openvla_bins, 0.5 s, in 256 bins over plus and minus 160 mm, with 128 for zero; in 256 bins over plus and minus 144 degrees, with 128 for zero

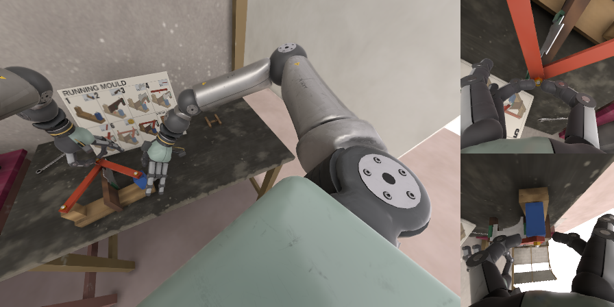R -307 68 561, -60 74 32, 54 66 -53, 47, tips 0 -34 129, 23 98 133, 0 31 131, -23 102 129. L -496 23 576, 0 61 79, -58 64 -50, 7, tips 0 14 129, 23 -78 145, 0 -10 131, -23 -78 145. Base. Camera 587, 0 -62 -79

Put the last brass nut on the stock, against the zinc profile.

128 128 128 128 128 128 96 128 128 128 128 128 128 128 128 128 128 128 128 129 128 128 128 144 148 0 128 128 128 128 128 128 128 128 128 128 128 128 128 128 128
